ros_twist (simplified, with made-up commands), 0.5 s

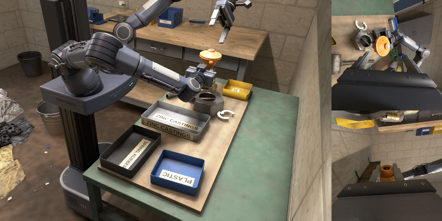R 568 52 1074, 2 100 0, -100 2 1, 34. L 566 125 1203, -1 -79 -62, -32 -58 75, 99. Base. Camera 812 -927 1501, -34 77 -55, 90 43 4

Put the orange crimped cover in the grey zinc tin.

right_twist: {linear: {x: 0.000, y: -0.002, z: 0.000}, angular: {x: 0.00, y: 0.00, z: 0.00}}
right_gripper: {position: 0.000}
left_twist: {linear: {x: -0.024, y: -0.123, z: 0.024}, angular: {x: 1.22, y: -0.37, z: -0.09}}
left_gripper: {position: 0.044}
cmd_vel: {linear: {x: 0.000, y: 0.000}, angular: {z: 0.000}}
